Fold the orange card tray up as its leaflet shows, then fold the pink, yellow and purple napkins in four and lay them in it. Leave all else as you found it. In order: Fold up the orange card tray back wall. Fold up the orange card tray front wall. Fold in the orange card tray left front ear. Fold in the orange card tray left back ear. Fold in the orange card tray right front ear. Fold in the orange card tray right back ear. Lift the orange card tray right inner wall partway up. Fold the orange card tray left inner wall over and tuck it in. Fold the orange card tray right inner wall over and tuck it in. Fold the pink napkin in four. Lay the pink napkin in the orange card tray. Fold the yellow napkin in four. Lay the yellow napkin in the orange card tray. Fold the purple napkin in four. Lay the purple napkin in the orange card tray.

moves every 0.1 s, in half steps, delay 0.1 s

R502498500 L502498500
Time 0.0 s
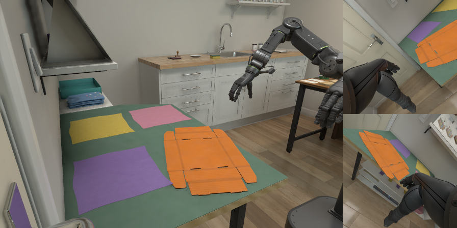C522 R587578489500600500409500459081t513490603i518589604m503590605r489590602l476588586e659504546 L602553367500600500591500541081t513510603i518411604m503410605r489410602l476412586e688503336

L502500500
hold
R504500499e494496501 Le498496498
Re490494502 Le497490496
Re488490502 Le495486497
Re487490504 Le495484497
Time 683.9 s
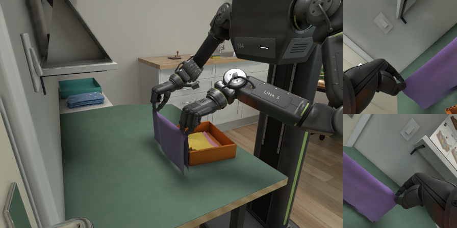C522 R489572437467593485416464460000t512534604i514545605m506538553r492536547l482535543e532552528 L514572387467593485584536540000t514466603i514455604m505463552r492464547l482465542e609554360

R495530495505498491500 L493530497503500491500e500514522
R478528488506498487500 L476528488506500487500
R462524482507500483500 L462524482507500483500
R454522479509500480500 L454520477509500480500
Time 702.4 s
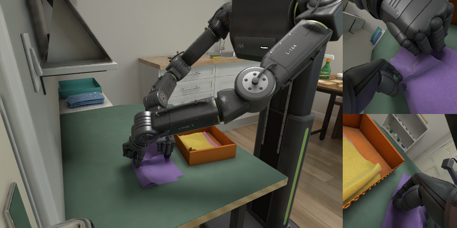C522 R499607411494600497541500409000t513527604i516538604m506538553r492536547l482535543e513545500 L474607399487599494541500409004t513470603i513443604m505463556r492466550l482467546e556538378

L504500497t500498500i500503500l500500501
L504500499t500495499i501505499m501500500r500499499l501500500
Lt501494499i501506499m500499498r500499498l500500499
L504500499t500495499i501506499m500500498
Lm500500498r500499498l500500498
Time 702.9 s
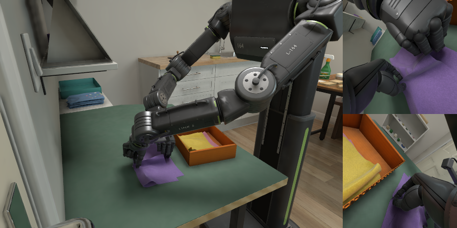C522 R499607411494600497541500409000t513527604i516538604m506538553r492536547l482535543e513545500 L474607399487599494541500409000t513467603i513446604m506463556r492465550l482466545e556538378

Lt500497499i500504499m500500498r500499498l500499498
hold
Lt500497499i500503499m500499499
hold
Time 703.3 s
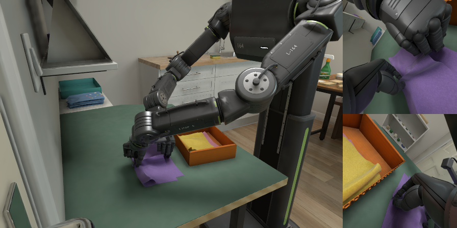C522 R499607411494600497541500409000t513527604i516538604m506538553r492536547l482535543e513545500 L474607399487599494541500409000t513464602i514450604m505463553r492464547l481465543e556538377

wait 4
R502496500 L502492500
R502488500 L504484499
R502480500 L504478499
R502474502 L504476501
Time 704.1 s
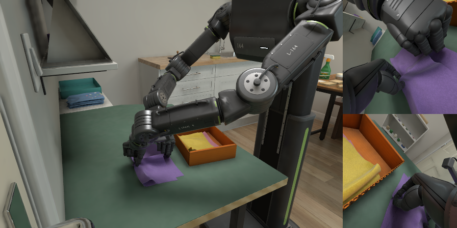C522 R499606411494600497541500409000t513528604i516538604m506538553r492536547l482535543e513544500 L474606399487599494541500409000t513463602i514450603m506462553r492464547l481465543e557538377

R502474502 L502476502
R500474502 L502474502
R500472502 L502472502
R500468502 L502466502
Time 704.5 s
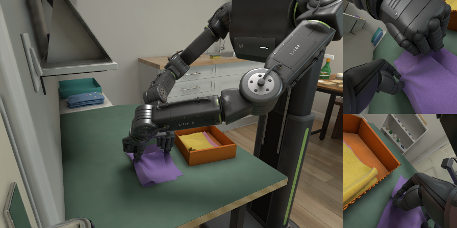C522 R499602411494600497541500409000t513528604i516538604m506538553r492536547l482535543e511543502 L474602399487599494541500409000t513463602i514450603m506462553r492464547l481465543e558538374

R503464504 L503464504
R503462504 L503462504
R503462504 L503462504
R501462504500500502500 L503462506
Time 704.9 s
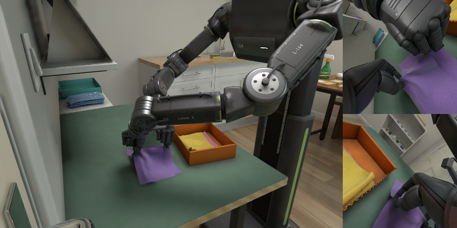C522 R499596412494600497541500409000t513528604i516538604m506538553r492536547l482535543e510541503 L474596399487599494541500409000t513463602i514450603m506462553r492464547l481465543e559538371

R501458508498500502500 L502458510
R502454512 L502454514
R503452516498502502500 L501452516
R501452518 L501450520500502500500
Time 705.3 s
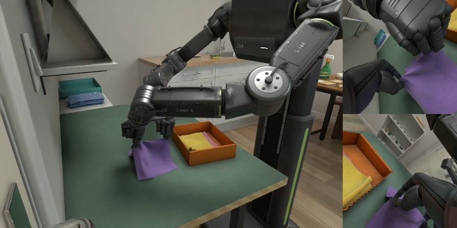C522 R499588413493600496541499409000t513528604i516538604m506538553r492536547l482535543e508539506 L474589401487599494541500409000t513463602i514450603m506462553r492464547l481465543e559536369

R503452518 L501452520
R501452518498500502500 L501452520
R503452518 L501452520
R502452522499502504500 L500450524500502502500
